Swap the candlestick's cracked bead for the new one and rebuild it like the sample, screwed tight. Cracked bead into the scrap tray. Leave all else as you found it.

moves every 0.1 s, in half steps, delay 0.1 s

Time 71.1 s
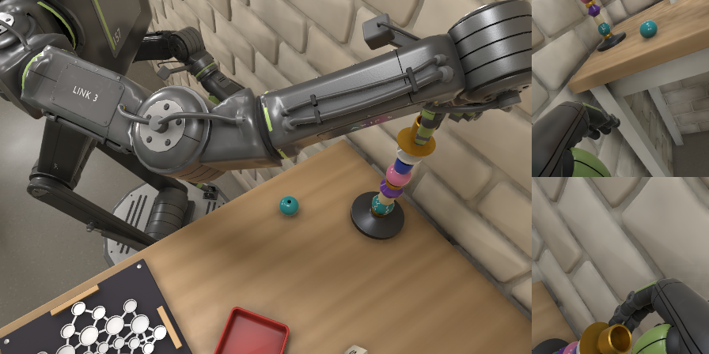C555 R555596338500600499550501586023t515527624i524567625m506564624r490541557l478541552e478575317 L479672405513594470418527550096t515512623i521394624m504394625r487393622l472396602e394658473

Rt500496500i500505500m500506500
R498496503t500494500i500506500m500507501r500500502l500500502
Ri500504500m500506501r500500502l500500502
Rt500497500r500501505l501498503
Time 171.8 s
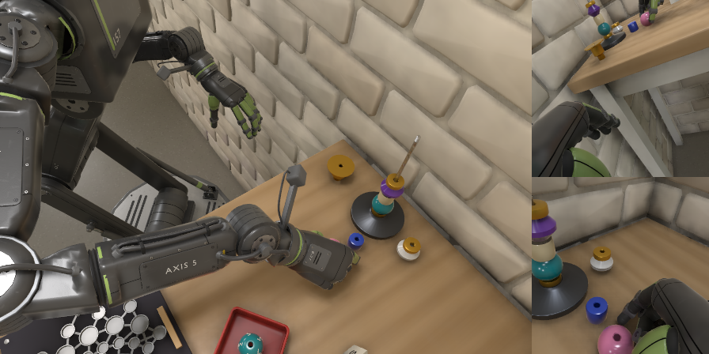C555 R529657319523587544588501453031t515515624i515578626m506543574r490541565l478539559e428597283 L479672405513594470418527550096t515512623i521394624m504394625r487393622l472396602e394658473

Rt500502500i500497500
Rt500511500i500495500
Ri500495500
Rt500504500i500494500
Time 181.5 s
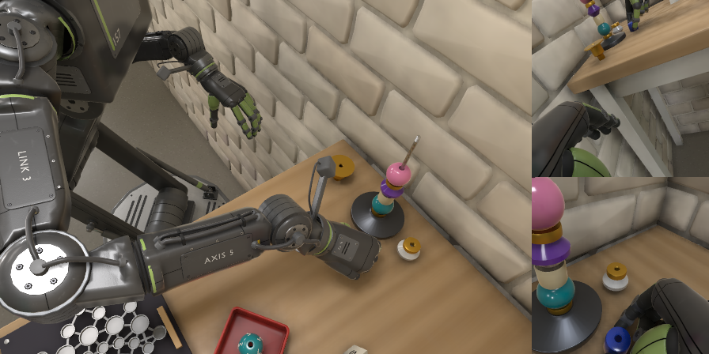C555 R541657323524587544588500453012t515528624i515566625m506544572r490540564l479539558e438602287 L479672405513594470418527551096t515512623i521394624m504394625r487393622l472396602e394658473

R501476503i501490498m500500497r500500497l501500498
R499454502m500500497r500500497l501501498
R499424502m500500497r500500497l500501498
R499398504e494462491
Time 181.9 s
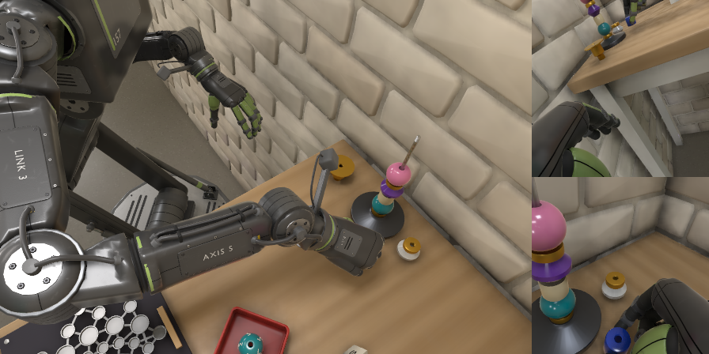C555 R541651323524587543588500452012t515528624i515565625m506544568r490540560l479540555e437600286 L479672405513594470418527550096t515512623i521394624m504394625r487393622l472396602e394658473

R503384507m500500497r500501497l500500498e503460495
R504384508t501511497i502490497m500500497l500501498e508464498
R505384511t500510498i501491498m500500497l500501498
R506382509t500506499i501495499m500501498r499501499
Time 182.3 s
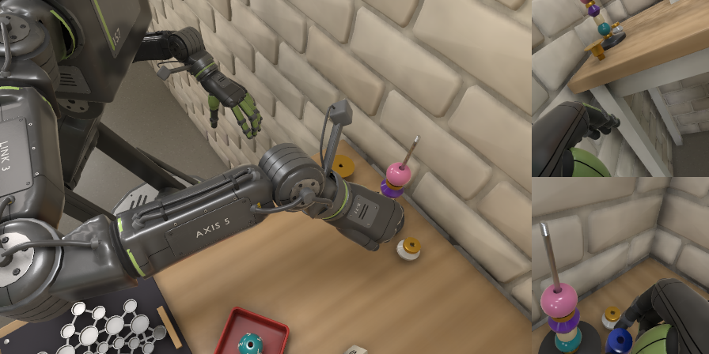C555 R542627324524587543588500452011t515528624i515565625m507544564r490541557l479541552e438592285 L479672405513594470418527550096t515512623i521394624m504394625r487393622l472396602e394658473

R506382509t500505499i501496499m500500501r499502500
R509386511t500504499i501495499m500500502r500501501l500499501
R519396522m500500503r500500502
R528414533m500500502l501499502e548464525
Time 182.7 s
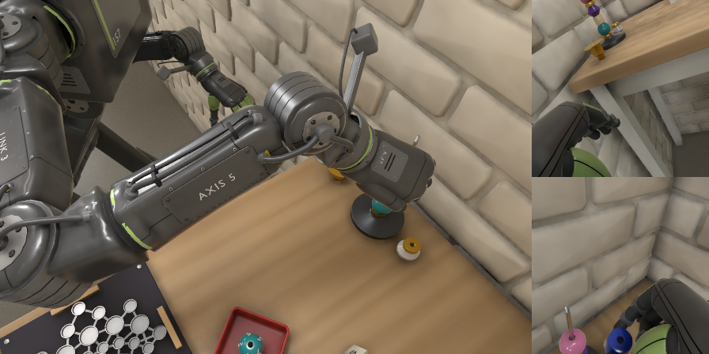C555 R544602326524587543588499453012t515528624i516566625m507544565r490542557l478541552e443586287 L479672405513594470418527551096t515512623i521394624m504394625r487393622l472396602e394658473

R535450538e545472526
R533480534500500500500e536488522
R520496521e524502514
Re505504503
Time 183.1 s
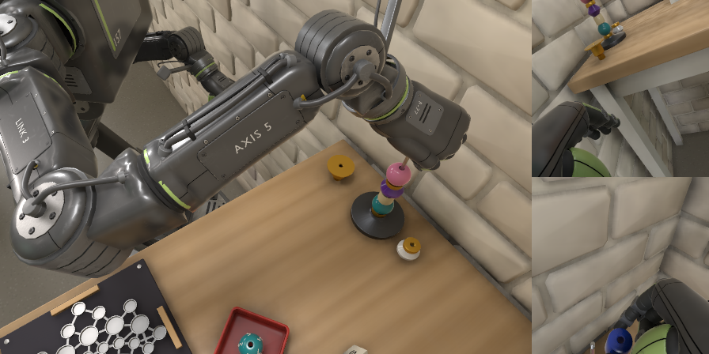C555 R551593333523587544588500453012t515528624i516566625m507544566r490542559l479540554e453580292 L479672405513594470418527550096t515512623i521394624m504394625r487393622l472396602e394659472

hold
hold
hold
hold
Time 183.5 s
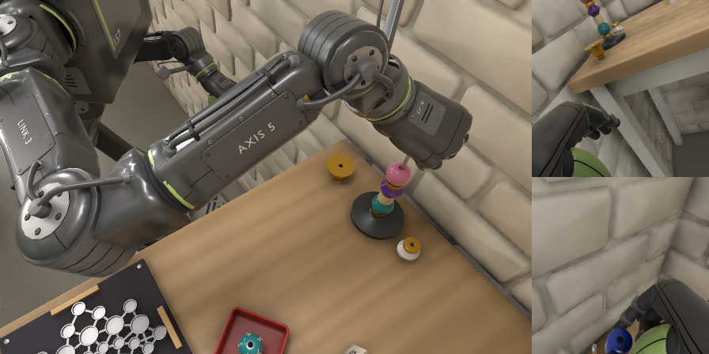C555 R551593333524587544588500453012t515528624i516566625m507544566r490542559l479540554e454581293 L479672405513594470418527551096t515512623i521394624m504394625r487393622l472396602e394659472

R499498504
R499498504
hold
hold
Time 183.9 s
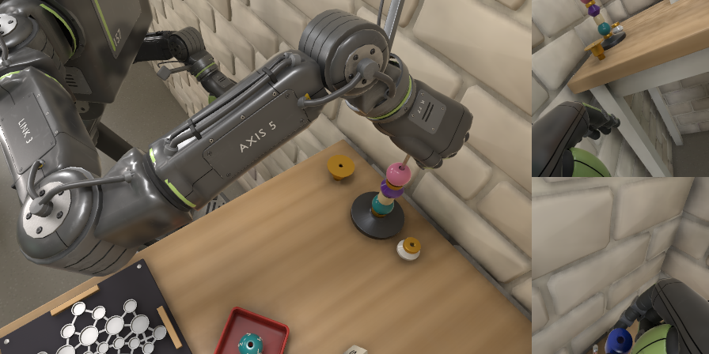C555 R551593333523587544588500453012t515528624i516566625m507544566r490542559l479540554e454581293 L479672405513594470418527550096t515512623i521394624m504394625r487393622l472396602e394659472

R503496517496500499500
R510498528490500501500
R513498535489500502500
R510498531489500502500
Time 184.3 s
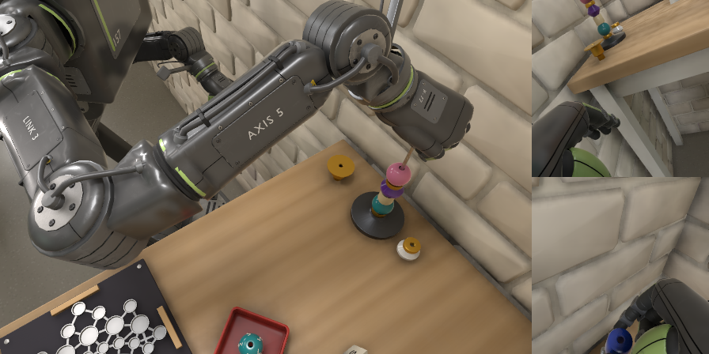C555 R553594336523589540588498453012t515528624i516566625m507544566r490542559l479540554e456580294 L479672405513594470418527550096t515512623i521394624m504394625r487393622l472396602e394659472

R504502519493500500500
R500506507
R497508501
R497508501t501505499m500500501r500500501
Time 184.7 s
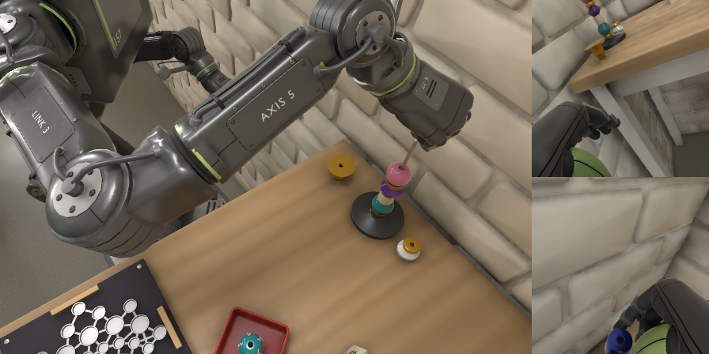C555 R554595339523590536588497453012t515528624i516566625m507544566r490542559l479540554e460579297 L479672405513594470418527550096t515512623i521394624m504394625r487393622l472396602e394659472

R498510503
R499510504
R498510503
R496514502
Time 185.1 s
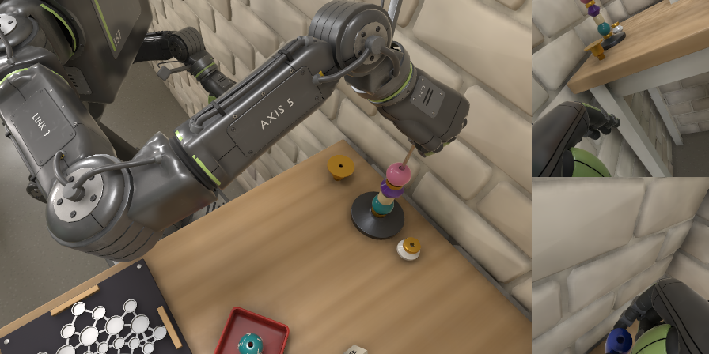C555 R554598339523590536588497453012t515528624i516566625m507544567r490542560l479540554e459581297 L479672405513594470418527550096t515512623i521394624m504394625r487393622l472396602e394659472

R497526501
R499540502
R499558502
R498570503e488526492
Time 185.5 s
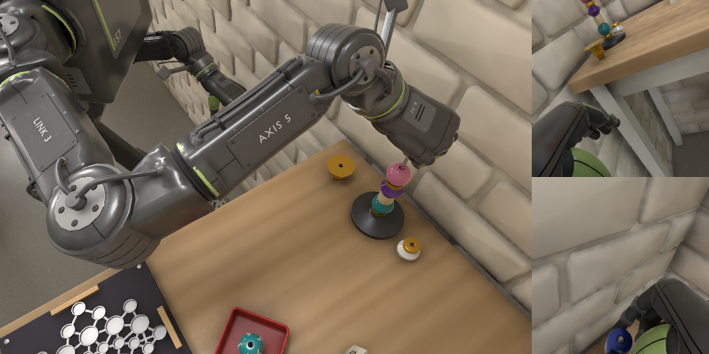C555 R554605339523590536588497453012t515528624i516566625m507544567r490542560l479540554e458584296 L479672405513594470418527550096t515512623i521394624m504394625r487393622l472396602e394659472

R498556503e492518494
R498532503t501504499i500496499
R496516502t500501500i500499500
Rt500499500i500501500
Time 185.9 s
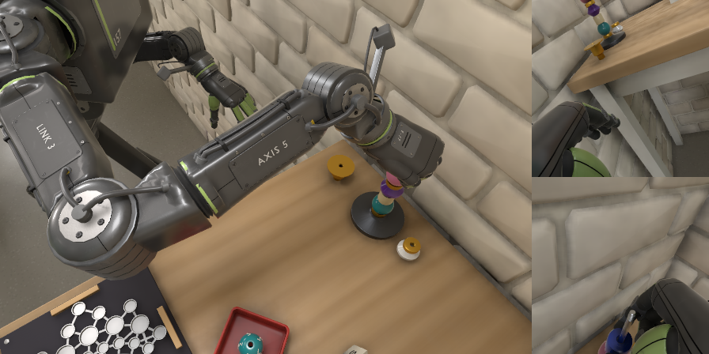C555 R554616339523590536588497453012t515528624i515566625m507544567r490542560l479540554e457588295 L479672405513594470418527550096t515512623i521394624m504394625r487393622l472396602e394658473

R499498502t500497500i500503500
Rt500495500i500505500
Rt500494500i500506500m500500502r500500502l500500502
R498498503m500499505r500499505l500498503
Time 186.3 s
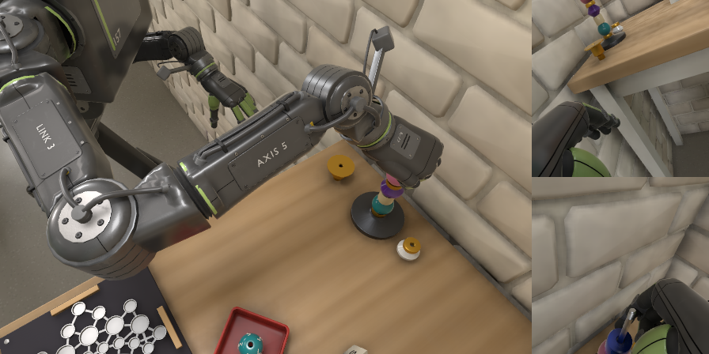C555 R554617339523590536588497453019t515524624i515570626m507544567r490542560l479540554e457588295 L479672405513594470418527550096t515512623i521394624m504394625r487393622l472396602e394658473

Rm500500505
R496494499m500500504r500499503l501499502
R489484488m500500503r500500502l501500502
R486478471500498500500t500493500i500507500
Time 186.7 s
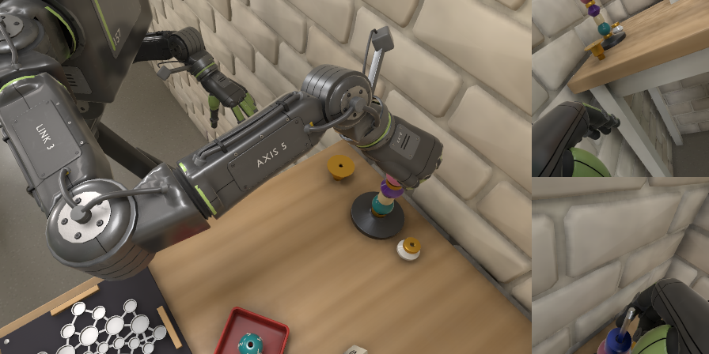C555 R554616339523590536588497453023t515520624i515573626m507544573r490540565l479538557e456588294 L479672405513594470418527550096t515512623i521394624m504394625r487393622l472396602e394658473

R490486447502490501500t500491500i500509500r500500501
R499504430504480501500l500501501
R519538429509468501500
R536566435511462502500
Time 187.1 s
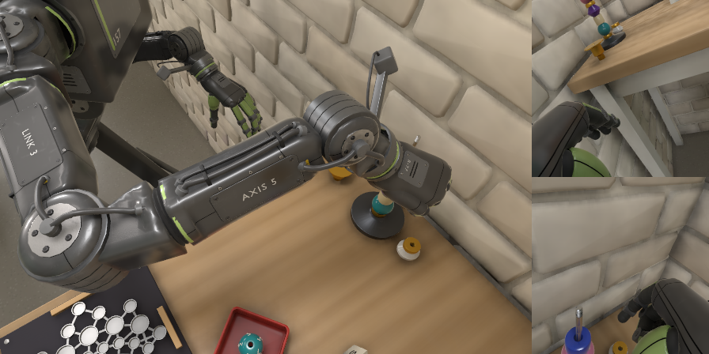C555 R553615328519590539592498460035t515513624i515581626m507544574r490540566l479539559e451588291 L479672405513594470418527550096t515512623i521394624m504394625r487393622l472396602e394658472

R541582446509466501500
R536586454506474499500
R527590463504484498500
R519588472
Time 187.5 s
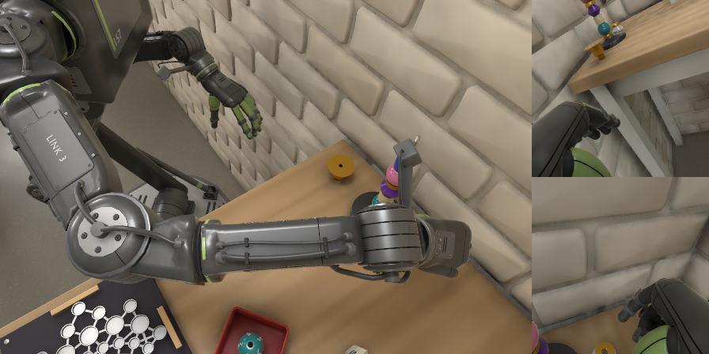C555 R561631315508587549599501483036t515512624i515582626m507544574r490540566l479539559e457596296 L479672405513594470418527550096t515512623i521394624m504394625r487393622l472396602e394658473

R511568481498498499500
R505544489
R502520497
hold
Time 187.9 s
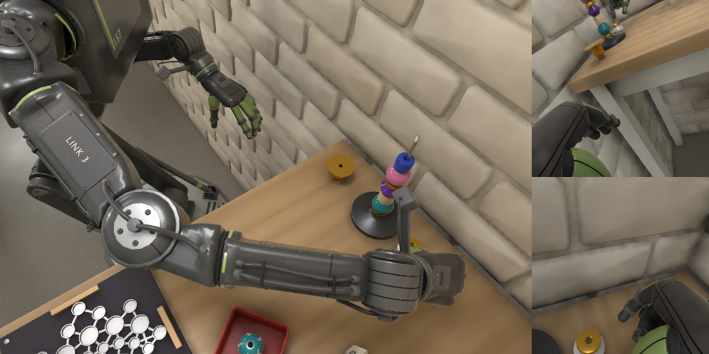C555 R564647310507587549599500486036t515512624i515582626m507544574r490540566l479539559e462603302 L479672405513594470418527550096t515512623i521394624m504394625r487393622l472396602e394658473

R499496502
hold
R498498503
R499506512e502498501
R502518523t500502500i500499500e502504504
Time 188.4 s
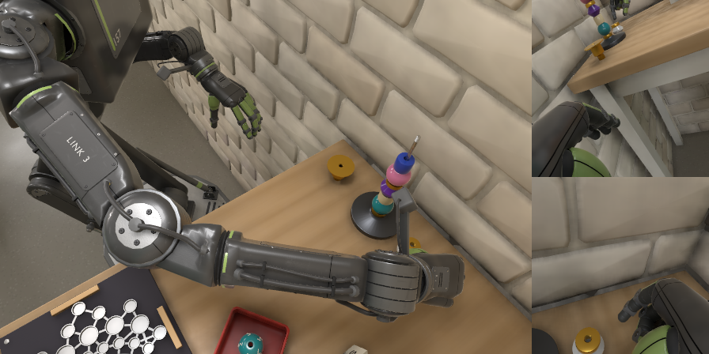C555 R564648310507587549599500486036t515512624i515582626m507544574r490540566l479539559e463604302 L479672405513594470418527551096t515512623i521394624m504394625r487393622l472396602e394658473

R504528534t500506500i500496500m500500499r500500499e504514508
R503538538t500504500m499500500r500500501e505520511
R502532530t500505500i500496500m500500499r500500499
R501522520t500504500i500495500m500500501r500500501
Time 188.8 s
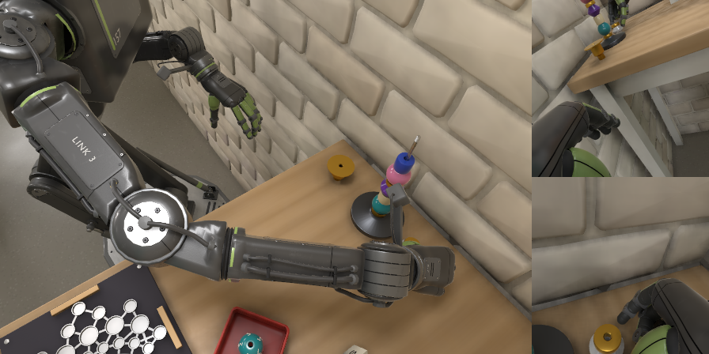C555 R565655317507587549599500486030t515516624i515579626m506544574r490540566l479539559e463606304 L479672405513594470418527550096t515512623i521394624m504394625r487393622l472396602e394658473

R499508512t500500501i500497500
Rt500504500i500494499m500500499r500500499l500500499
Rt500507499i500492499m500500497r500500497l500500497
Rt500508499
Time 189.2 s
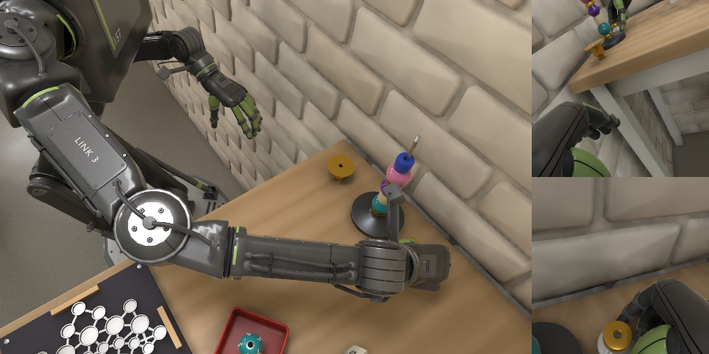C555 R566658318507587549599500486024t515519625i516573625m506544574r490540565l479539559e463607305 L479672405513594470418527551096t515512623i521394624m504394625r487393622l472396602e394658473

Rt500507499i500494499m500500497r500500497l501500497
R499492502t500507499i500493499m500500497r500500497
R499474502i501493499m500500497r500500497l501501498
R499450502t501507499m500500497r500500497l500500498
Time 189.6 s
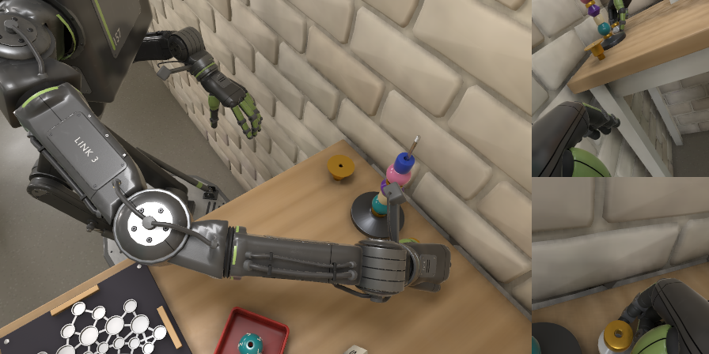C555 R566657318507587549599500486022t515521624i515571625m506544569r490540561l479539555e463607304 L479672405513594470418527550096t515512623i521394624m504394625r487393622l472396602e394658473

R496418502500502500500m500500497l500500498
R495392504500506500500
R489382509500512500500m500501498r500501498l500501499e480444469
R484382513500518500500
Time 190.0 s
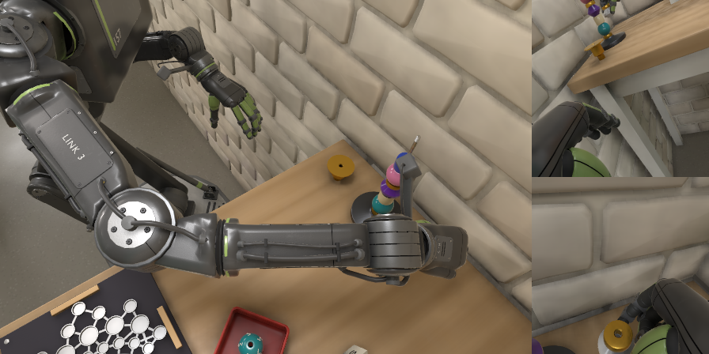C555 R565638319509587549598500483022t515521624i515571625m506544566r490540559l479540553e462601300 L479672405513594470418527550096t515512623i521394624m504394625r487393622l472396602e394658473

R482382517500522500500
R481384518500524500500m500500499r499502499l500501499
R481382518500524500500
R477386520500524500500e490448493
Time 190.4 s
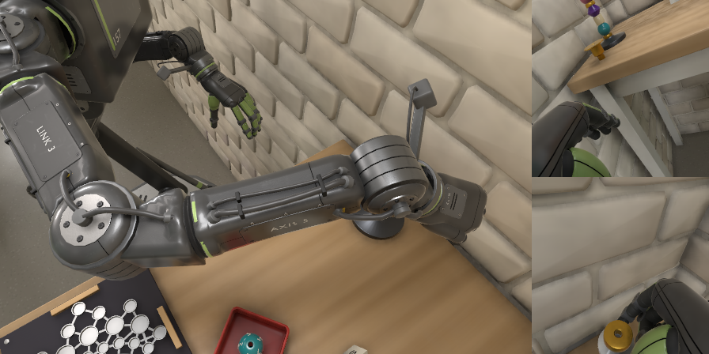C555 R561614322517587547594500467022t515521624i515571625m506545565r490542557l478541552e457589295 L479672405513594470418527550096t515512623i521394624m504394625r487393622l472396602e394658473

R467398531500522500500
R457418539500518500500
R457452539
R463484533500502500500
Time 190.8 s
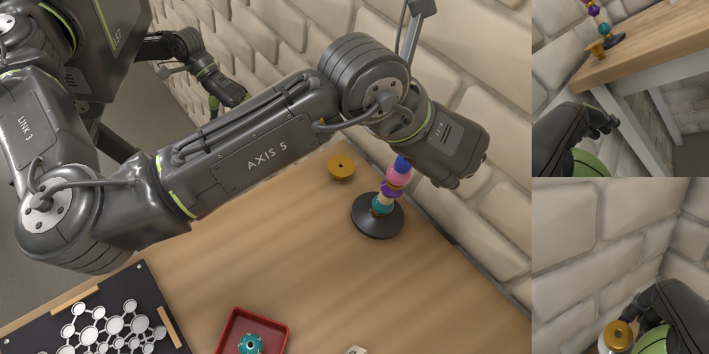C555 R554594328524587544588500453022t515521624i515571625m506544564r490543557l478541552e454580293 L479672405513594470418527550096t515512623i521394624m504394625r487393622l472396602e394658473

R479498520
R493498507500500500500
hold
hold
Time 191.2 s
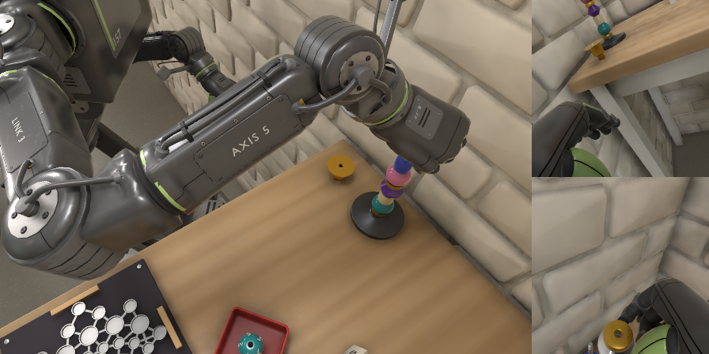C555 R550594331524587544588500452022t515521624i515571625m506544564r490543557l478541552e452579292 L479672405513594470418527551096t515512623i521394624m504394625r487393622l472396602e394658473

R507496519
R514496533
R517498536
R513502531
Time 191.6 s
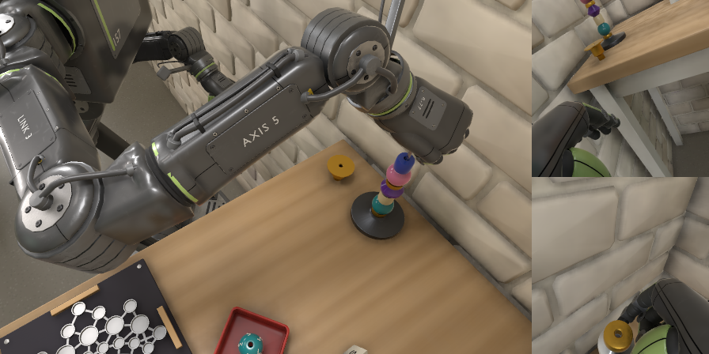C555 R552594335524587544588500453022t515521624i515571625m506544564r490543557l478541552e455579293 L479672405513594470418527550096t515512623i521394624m504394625r487393622l472396602e394658473

R507504519
R500506507
R497508501
R497508501
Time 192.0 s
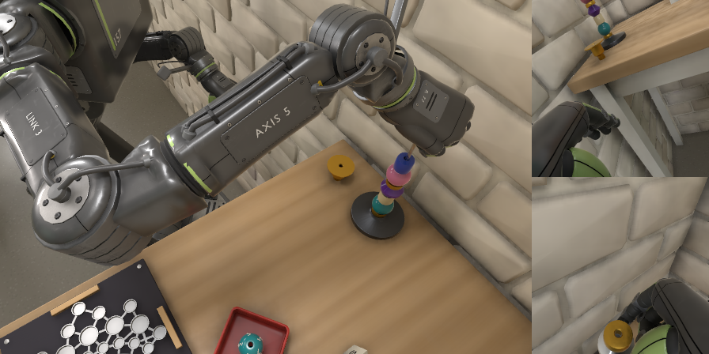C555 R554595339524587544588500453022t515521624i515571625m506544564r490543557l478541552e457579295 L479672405513594470418527550096t515512623i521394624m504394625r487393622l472396602e394658473

R498508503
R498510503
R498512503
R499514502
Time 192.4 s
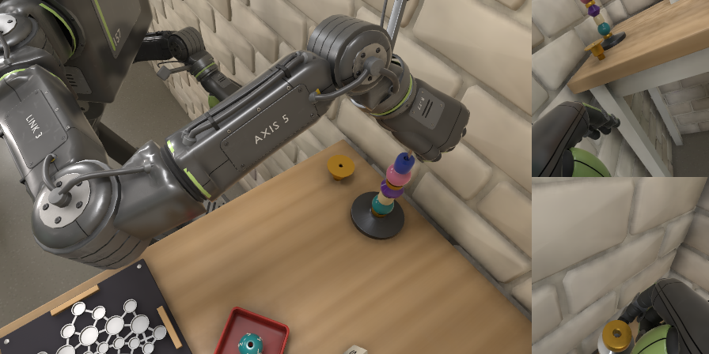C555 R554598339524587544588500453022t515521624i515571625m506544564r490543557l478541552e457581295 L479672405513594470418527550096t515512623i521394624m504394625r487393622l472396602e394658473

R499516502
R498516503
R498516503e495500497
R498514503
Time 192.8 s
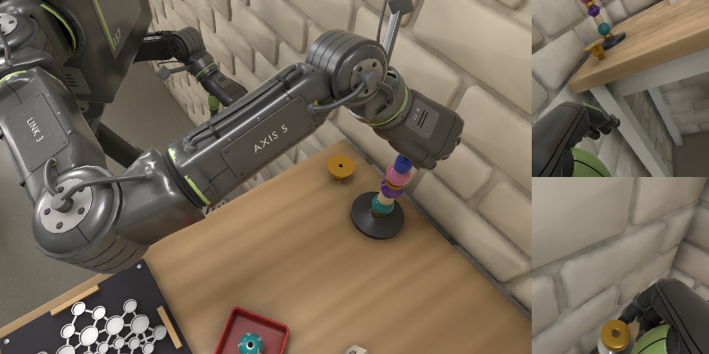C555 R554602339524587544588500453022t515521624i515571625m506544564r490543557l478541552e456582294 L479672405513594470418527550096t515512623i521394624m504394625r487393622l472396602e394658473

R498512503
R496516502
R499518502
R499520502
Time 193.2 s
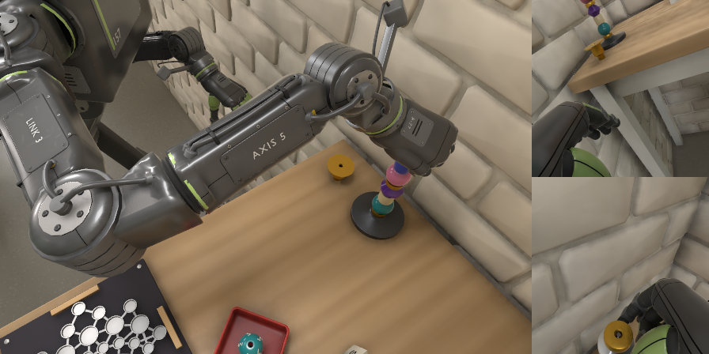C555 R554606339524587544588500453022t515521624i515571625m506544564r490543557l478541552e455583294 L479672405513594470418527550096t515512623i521394624m504394625r487393622l472396602e394658473

R498518503
R498514503t500505499i500495499
R499508502t500502500i500498500
Rt500499500i500501500
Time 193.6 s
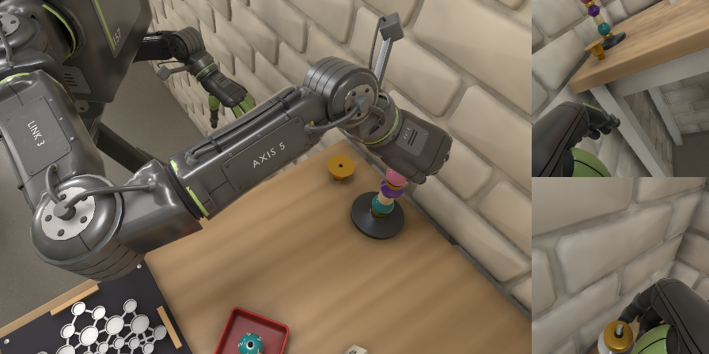C555 R554610339524587544588500453022t515521624i515571625m506544564r490543557l478541552e455585293 L479672405513594470418527550096t515512623i521394624m504394625r487393622l472396602e394658473

Rt500497500i500503500
Rt500495500i500505500
R498500503t500494500i500507500m500499504r500500503l500500502
R498498503t500496500i500505500m500500506r500500504l500500503
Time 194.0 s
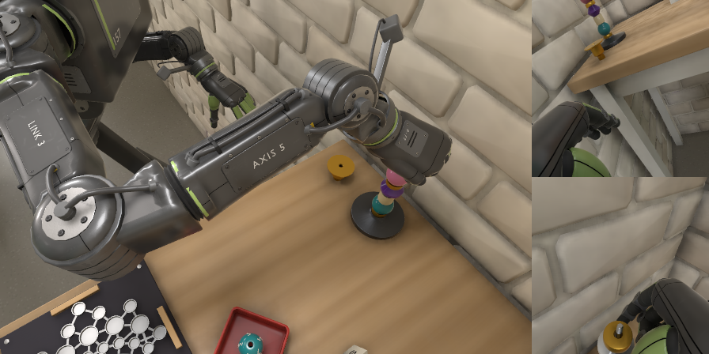C555 R554610338524587544588500453027t515518624i515574625m506544564r490543557l478541552e455585293 L479672405513594470418527550096t515512623i521394624m504394625r487393622l472396602e394658473

Rm500500506r500500504l501498505
Rm500500505r500498505l500499503
R496496502m500500504
Rr500498503l500500502
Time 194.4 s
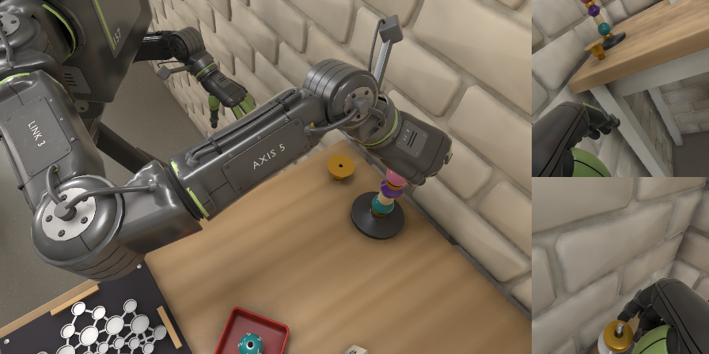C555 R554611339524587544588500453033t515514624i515579625m506544572r490541563l478540557e455585293 L479672405513594470418527550096t515512623i521394624m504394625r487393622l472396602e394658473

R497496501r500500502
hold
Rr500500501
Rl501499501
R496492499
R491484489
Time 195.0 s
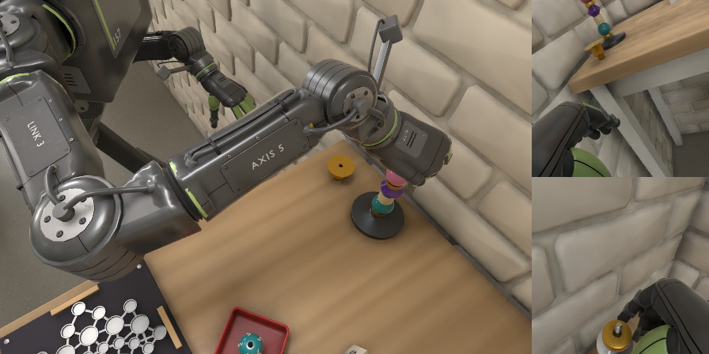C555 R554610338524587544588500453033t515514624i515579625m506544574r490540566l478540559e455585293 L479672405513594470418527550096t515512623i521394624m504394625r487393622l472396602e394658473

R482472476
R477462463
R475462462t500489500i500512500
R481468471t500477499i500520500
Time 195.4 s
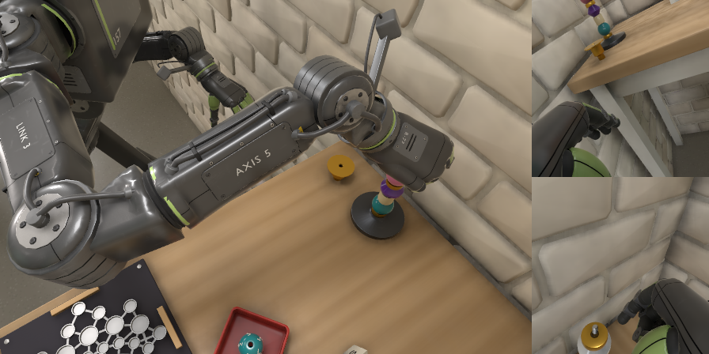C555 R551604332524587544588500453034t515513624i515580625m506544574r490540566l479539559e451584291 L479672405513594470418527550096t515512623i521394624m504394625r487393622l472396602e394658473

R488480485t500476498i500524498
hold
R499496502
hold
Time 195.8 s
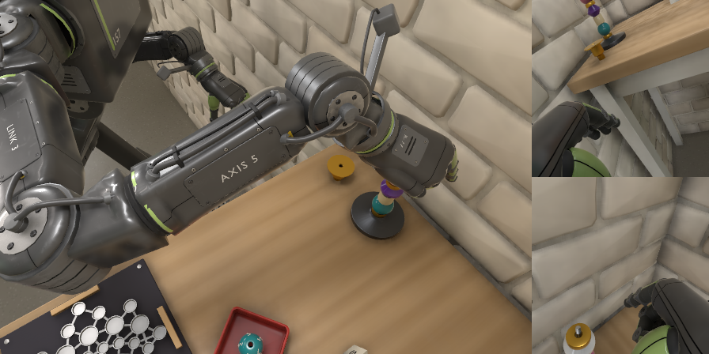C555 R549601328524587544588500453071t515489623i515606624m506544574r490540566l479539559e448583289 L479672405513594470418527550096t515512623i521394624m504394625r487393622l472396602e394658473

hold
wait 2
R498500503
hold
hold
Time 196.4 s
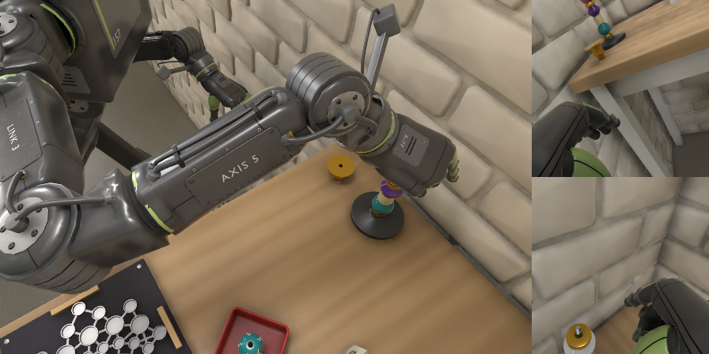C555 R549602328524587544588500453073t515488623i515606623m506544574r490540566l479539559e448583289 L479672405513594470418527550096t515512623i521394624m504394625r487393622l472396602e394658473

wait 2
Ri501500500m500499502
Ri503500501m499501516
Ri506500500m498516537
Ri507501500m499548546
Rm501558532
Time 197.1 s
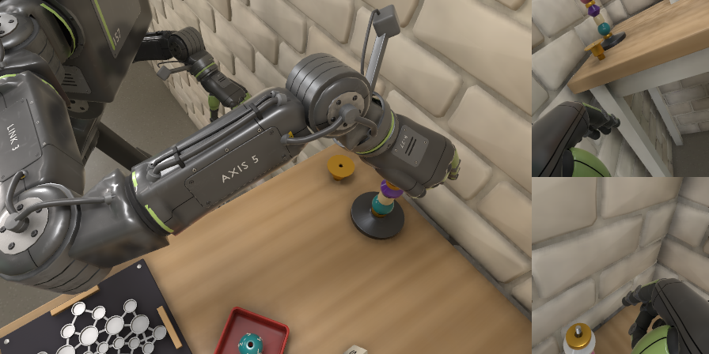C555 R549602328524587544588500453076t515488623i520605624m505551603r490540566l479539559e448583289 L479672405513594470418527550096t515512623i521394624m504394625r487393622l472396602e394658473

Rm502541511
Rm501521500
hold
Rm500504500
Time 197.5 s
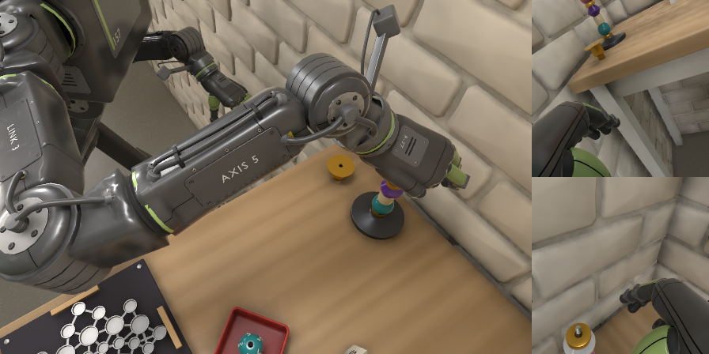C555 R549602328524587544588500453096t515487623i523606624m506604625r490540566l479539559e448583289 L479672405513594470418527550096t515512623i521394624m504394625r487393622l472396602e394658473

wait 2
R495496504t500502501i501498501m500498500
R484488513493500503500t500511502i501484502m500487501
R468478527487500506500t500515501m500487500
R446466548479500510500i500489500m500488500
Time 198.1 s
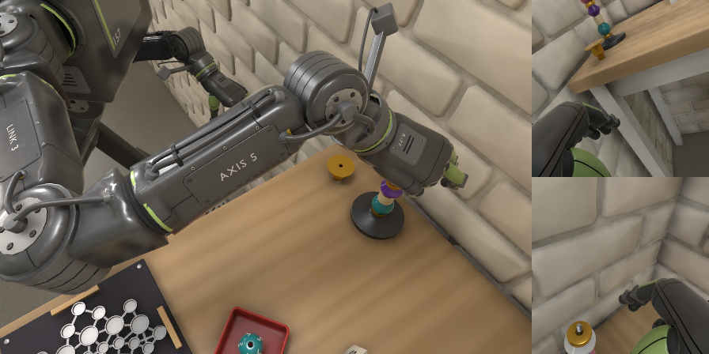C555 R548601329523587543588500453096t515488623i524605625m506605625r490540566l479539559e448582289 L479672405513594470418527550096t515512623i521394624m504394625r487393622l472396602e394658473

R428458565471500514500t501504501i500502500m500499500r500500499e512456511
R420462576466500515500t500502500i500500499m500498500r500500499
R426482578464500517500r500501500
R457530568471502514500r500500501
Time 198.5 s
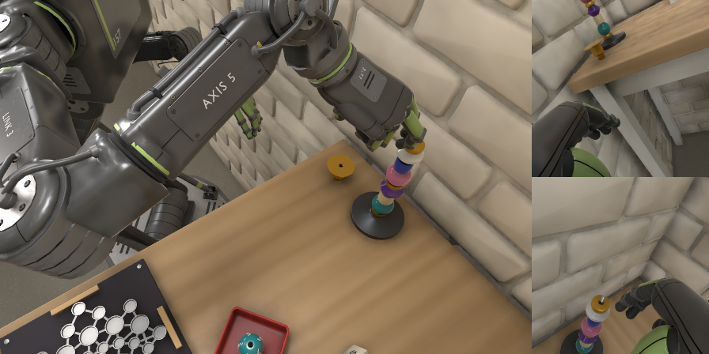C555 R533594341515596524588498453076t515502625i524592626m506593625r490540566l479539559e451574292 L479672405513594470418527551096t515512623i521394624m504394625r487393622l472396602e394658473

R492576555481500511500m500499500
R514602543487500508500
R523606537489500505500
R525606534492500504500r500500499e535532526
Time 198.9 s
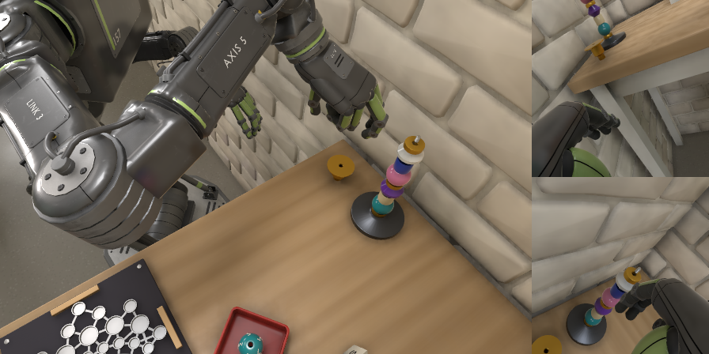C555 R529608352507599508588497452072t515504624i524590625m506591625r490540567l479539559e461575298 L479672405513594470418527550096t515512623i521394624m504394625r487393622l472396602e394658472

R524604533493500503500
R523602534492500502500
R521598533492498502500
R517576526493500503500
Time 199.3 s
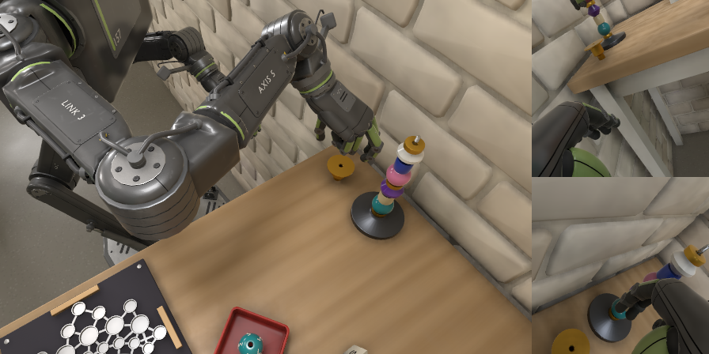C555 R534632359504600502588497452072t515504624i524590625m506591625r490540566l479539559e469584305 L479672405513594470418527550096t515512623i521394624m504394625r487393622l472396602e394658472

R510550517
R503522509
hold
R499496502
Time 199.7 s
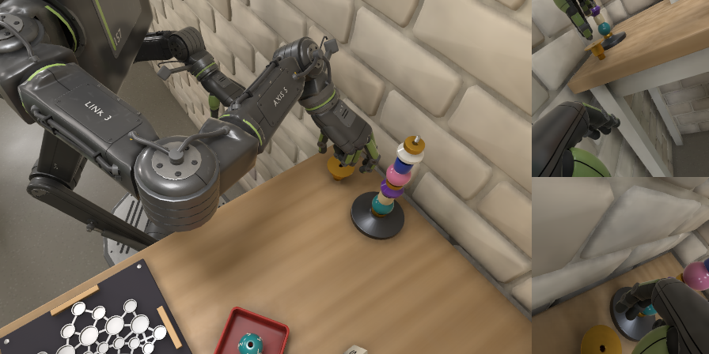C555 R537644362502600499588497453072t515504624i524590625m506591625r490540566l479539559e473590310 L479672405513594470418527550096t515512623i521394624m504394625r487393622l472396602e394658472

hold
R499500502t500504500i500495500m500495500
R500512500t500505500i500496500m500498500
R498524499t500503500i500497500m500496500
